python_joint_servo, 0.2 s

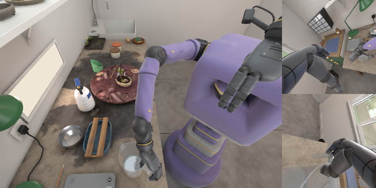R joints 111 15 -140 68 -14 24 86, 639 -105 121, 40 -5 -92, 3 100 -4, 40, tips 17 12 105, 26 68 106, 7 68 106. L joints 122 2 -60 75 70 -115 65, 477 -4 524, 0 0 -100, -100 0 0, 83, tips 17 11 104, 26 -92 107, 7 -92 107. Torso joints 348. Camera 792 -12 740, -53 -47 -71, -68 74 1
right.servo_j([1.931, 0.264, -2.436, 1.184, -0.237, 0.417, 1.499])
right.gripper.move(0.040)
right.move_thumb(0.017, 0.012, 0.105)
right.move_index(0.026, 0.068, 0.106)
right.move_middle(0.007, 0.068, 0.106)
left.servo_j([2.122, 0.043, -1.044, 1.308, 1.220, -2.006, 1.135])
left.gripper.move(0.083)
left.move_thumb(0.017, 0.011, 0.104)
left.move_index(0.026, -0.092, 0.107)
left.move_middle(0.007, -0.092, 0.107)
torso.move(0.348)

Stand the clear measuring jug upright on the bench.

right.servo_j([1.932, 0.261, -2.439, 1.183, -0.237, 0.418, 1.501])
right.gripper.move(0.046)
right.move_thumb(0.017, 0.009, 0.105)
right.move_index(0.026, 0.072, 0.106)
right.move_middle(0.007, 0.072, 0.106)
